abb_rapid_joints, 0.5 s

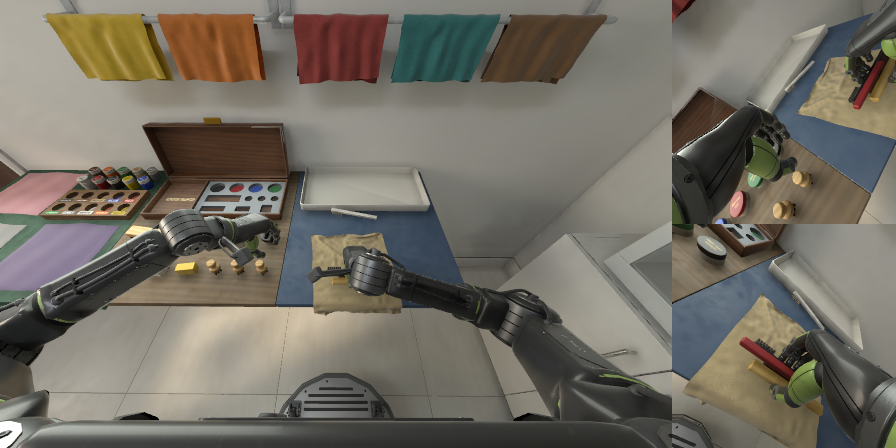R joints 40 26 -70 120 12 -94 71, 403 -37 847, 0 0 -100, 100 6 0, 37, tips 16 19 124, 21 72 125, 4 71 125, -13 70 122, -28 68 109. L joints 37 58 -46 125 48 -61 27, 442 180 923, 9 -5 -99, -85 51 -11, 30, tips 15 -24 124, 21 -69 125, 4 -69 126, -13 -70 121, -28 -72 109. Torso joints 439. Base. Head 0 49. Camera 101 1 1405, 66 0 -75, 0 -100 0
T_ROB_R: MoveAbsJ [40.4,25.8,-70.2,120.2,12.3,-94.3,70.5], vmax, fine, tool0;
T_ROB_R: g_MoveTo 37.2;
T_ROB_R: Set_thumb [15.8,19.3,124.3];
T_ROB_R: Set_index [21.0,71.6,125.2];
T_ROB_R: Set_middle [3.6,71.4,125.1];
T_ROB_R: Set_ring [-12.5,70.5,121.7];
T_ROB_R: Set_little [-28.0,68.1,109.4];
T_ROB_L: MoveAbsJ [36.9,58.2,-46.4,125.5,47.9,-61.3,27.2], vmax, fine, tool0;
T_ROB_L: g_MoveTo 30.3;
T_ROB_L: Set_thumb [14.9,-24.0,124.3];
T_ROB_L: Set_index [21.0,-69.3,125.1];
T_ROB_L: Set_middle [3.9,-69.3,125.5];
T_ROB_L: Set_ring [-12.7,-69.9,121.5];
T_ROB_L: Set_little [-27.6,-71.9,108.9];
Set_torso [438.6];
Set_base [0.0,0.0,0.0];
Set_head [0.1,48.7];

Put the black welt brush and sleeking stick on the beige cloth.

T_ROB_R: MoveAbsJ [39.1,26.3,-72.8,119.5,10.1,-92.3,72.3], vmax, fine, tool0;
T_ROB_R: g_MoveTo 22.3;
T_ROB_R: Set_thumb [16.2,34.6,121.4];
T_ROB_R: Set_index [20.8,63.7,123.5];
T_ROB_R: Set_middle [3.7,67.5,124.0];
T_ROB_R: Set_ring [-12.0,68.5,121.6];
T_ROB_R: Set_little [-27.9,67.9,109.3];
T_ROB_L: g_MoveTo 30.4;
T_ROB_L: Set_thumb [14.9,-24.1,124.3];
T_ROB_L: Set_index [21.0,-69.3,125.0];
T_ROB_L: Set_middle [4.3,-69.1,125.3];
T_ROB_L: Set_ring [-12.7,-70.3,122.0];
T_ROB_L: Set_little [-27.7,-71.6,108.8];
